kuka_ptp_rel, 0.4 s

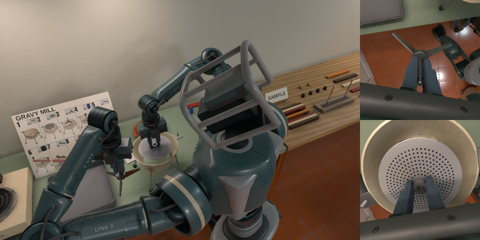R joints 118 8 -108 100 -64 73 -75, 378 34 172, 1 0 -100, -37 -93 0, 21. L joints 116 67 -74 129 -55 112 -152, 278 253 299, 0 -1 -100, -69 -73 0, 10. Torso joints 400. Base. Camera -227 455 925, 55 -52 -65, -71 -70 -4

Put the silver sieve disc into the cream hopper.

R: PTP_REL {A1 -4.17, A2 -1.39, A3 -4.17, A4 0.91, A5 -4.82, A6 -5.13, A7 1.87}
R: GRIP(13.3)
L: PTP_REL {A1 -0.12, A2 0.10, A3 -0.06, A4 0.17, A5 -0.13, A6 -0.14, A7 -0.02}
L: GRIP(6.5)
SET_torso({t1 1.2})
